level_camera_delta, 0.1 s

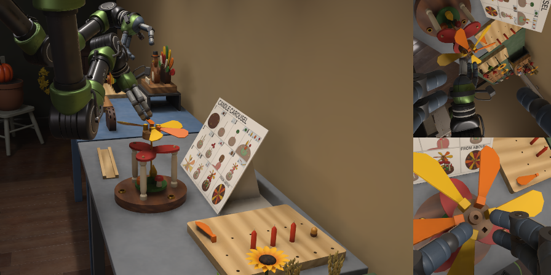R -176 404 1412, 53 80 -28, 4 -36 -93, 18, tips 0 -18 145, 12 16 146, -12 17 147. L -223 236 1663, 35 62 -71, 83 -55 -7, 70, tips 0 44 145, 12 -43 146, -12 -43 146. Base. Camera 685, 1 32 95, 100 -3 0

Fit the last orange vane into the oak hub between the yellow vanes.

R542493469499512499501t500500500i500501500m500500500 L500500500500500500501t500501500i500500500m500500500 B500500500
